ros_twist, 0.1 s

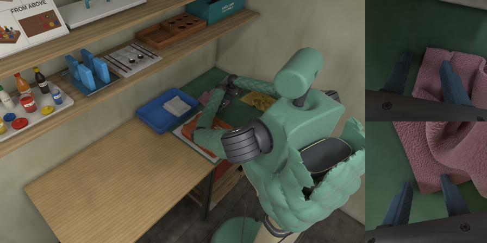R 869 -364 23, 5 2 -100, 96 28 6, 39. L 819 -211 24, 6 0 -100, 97 24 5, 40. Base. Camera -409 772 1440, 62 -34 -71, -48 -88 0

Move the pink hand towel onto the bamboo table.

right_twist: {linear: {x: 0.000, y: 0.000, z: 0.000}, angular: {x: 0.00, y: 0.00, z: 0.00}}
right_gripper: {position: 0.039}
left_twist: {linear: {x: 0.006, y: 0.005, z: 0.019}, angular: {x: 0.00, y: 0.06, z: -0.01}}
left_gripper: {position: 0.044}
cmd_vel: {linear: {x: 0.000, y: 0.000}, angular: {z: 0.00}}
